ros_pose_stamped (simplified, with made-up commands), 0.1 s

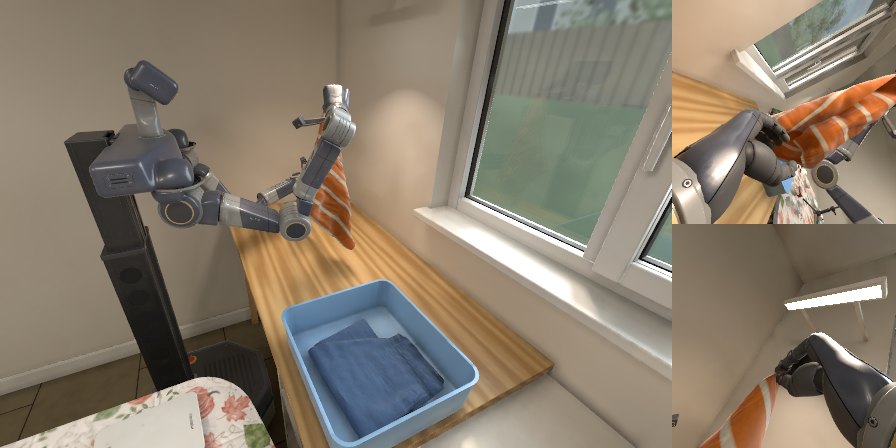R 547 -115 1419, 35 86 -38, 14 35 93, 0, tips 14 44 124, 21 56 127, 4 42 123, -13 47 121, -28 49 109. L 532 15 1104, -52 -83 19, -84 54 7, 32, tips 15 -25 124, 21 -71 125, 4 -73 125, -12 -73 122, -28 -75 110. Base. Camera 139 -1055 1542, 37 81 -46, 91 -41 0
right_pose: {position: {x: 0.5469, y: -0.1149, z: 1.4194}, orientation: {x: 0.159, y: 0.814, z: 0.549, w: 0.106}}
right_gripper: {position: 0.0000}
right_thumb: {thumb_x: 0.0141, thumb_y: 0.0444, thumb_z: 0.1235}
right_index: {index_x: 0.0210, index_y: 0.0559, index_z: 0.1271}
right_middle: {middle_x: 0.0041, middle_y: 0.0423, middle_z: 0.1230}
right_ring: {ring_x: -0.0128, ring_y: 0.0472, ring_z: 0.1214}
right_little: {little_x: -0.0279, little_y: 0.0487, little_z: 0.1093}
left_pose: {position: {x: 0.5322, y: 0.0155, z: 1.1041}, orientation: {x: 0.328, y: -0.545, z: 0.351, w: 0.687}}
left_gripper: {position: 0.0323}
left_thumb: {thumb_x: 0.0153, thumb_y: -0.0246, thumb_z: 0.1239}
left_index: {index_x: 0.0211, index_y: -0.0711, index_z: 0.1252}
left_middle: {middle_x: 0.0041, middle_y: -0.0727, middle_z: 0.1251}
left_ring: {ring_x: -0.0121, ring_y: -0.0728, ring_z: 0.1219}
left_little: {little_x: -0.0278, little_y: -0.0746, little_z: 0.1096}
base: {forward: 0.0000, left: 0.0000, turn_left: 0.000}

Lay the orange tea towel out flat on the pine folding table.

right_pose: {position: {x: 0.5468, y: -0.1150, z: 1.4195}, orientation: {x: 0.159, y: 0.814, z: 0.548, w: 0.107}}
right_thumb: {thumb_x: 0.0190, thumb_y: 0.0714, thumb_z: 0.1096}
right_index: {index_x: 0.0195, index_y: 0.0342, index_z: 0.1183}
right_middle: {middle_x: 0.0045, middle_y: 0.0380, middle_z: 0.1209}
right_ring: {ring_x: -0.0128, ring_y: 0.0479, ring_z: 0.1214}
right_little: {little_x: -0.0278, little_y: 0.0490, little_z: 0.1093}
left_pose: {position: {x: 0.5278, y: 0.0155, z: 1.0992}, orientation: {x: 0.298, y: -0.505, z: 0.339, w: 0.735}}
left_gripper: {position: 0.0348}
left_thumb: {thumb_x: 0.0155, thumb_y: -0.0215, thumb_z: 0.1245}
left_index: {index_x: 0.0211, index_y: -0.0720, index_z: 0.1252}
left_middle: {middle_x: 0.0041, middle_y: -0.0722, middle_z: 0.1250}
left_ring: {ring_x: -0.0121, ring_y: -0.0727, ring_z: 0.1219}
left_little: {little_x: -0.0277, little_y: -0.0744, little_z: 0.1096}
base: {forward: 0.0001, left: 0.0002, turn_left: 0.000}
